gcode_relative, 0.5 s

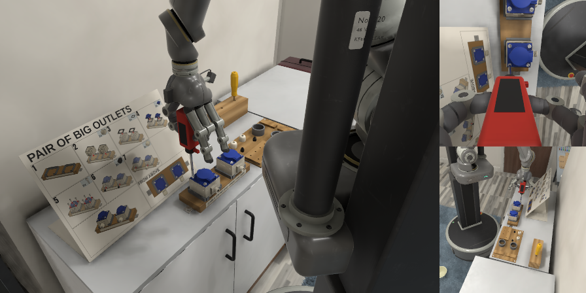R 346 348 222, -4 1 -100, -74 -68 3, 35, tips 0 -34 156, 30 95 177, 0 24 157, -30 95 176. Base. Camera -335 336 674, 81 -8 -58, -10 -99 -1

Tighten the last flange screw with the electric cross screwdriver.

G91 G1 X0.2 Y-0.2 Z-1.0 A0.0 B0.0 C0.0 S20.2
